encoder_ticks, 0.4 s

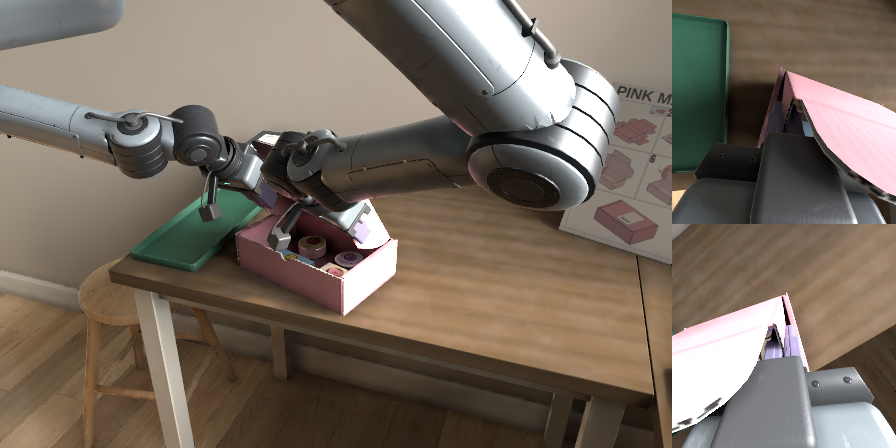R joints 40 34 -94 102 9 -71 95, 462 -93 842, 66 -4 -75, -15 -98 -8, 7. L joints 15 30 -66 102 27 -61 51, 470 103 841, 66 -1 -75, 7 -99 8, 7. Torso joints 677. Base. Camera -210 -527 1289, 72 51 -48, 57 -82 -1
2509,2432,974,3212,2153,1243,3127,7,2219,2390,1298,3206,2354,1354,2627,7,677,0,0,2048

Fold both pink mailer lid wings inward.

2630,2370,681,3165,2471,1246,3053,5,2256,2403,1153,3162,2534,1459,2571,8,678,0,0,2048
